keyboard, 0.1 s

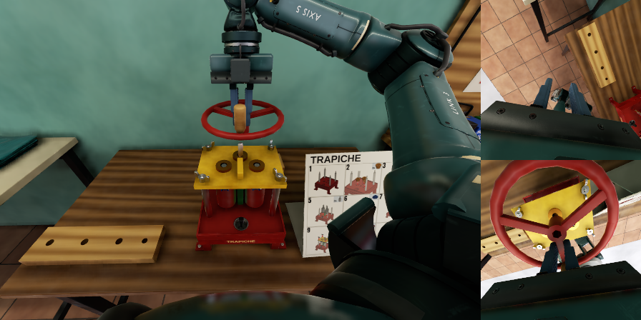R 3 175 348, 1 98 -18, 100 -2 -6, 14. L -451 189 -6, -20 96 17, 62 -1 78, 34. Base. Head -32 40. Camera 545, 0 64 77, 100 0 0

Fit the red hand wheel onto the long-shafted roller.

R> a1 f6 s2 q1 x13
